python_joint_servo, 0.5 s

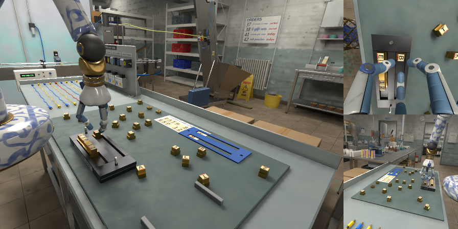R joints -34 31 -58 140 59 40 -48, 361 -54 78, 2 14 -99, 91 -41 -4, 30, tips 0 -23 147, 20 12 147, -19 11 147. Torso joints 589. Base. Camera 178 -646 346, 61 71 -35, 77 -64 4
arm.servo_j([-0.598, 0.538, -1.010, 2.445, 1.037, 0.700, -0.836])
arm.gripper.move(0.030)
arm.move_thumb(0.000, -0.023, 0.147)
arm.move_index(0.020, 0.012, 0.147)
arm.move_middle(-0.019, 0.011, 0.147)
torso.move(0.589)
base.move(0.000, 0.000, 0.000)

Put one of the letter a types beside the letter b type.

arm.servo_j([-0.239, 0.641, -0.927, 2.206, 0.828, 0.781, -1.457])
arm.move_thumb(0.000, -0.022, 0.147)
arm.move_middle(-0.020, 0.011, 0.147)
torso.move(0.590)
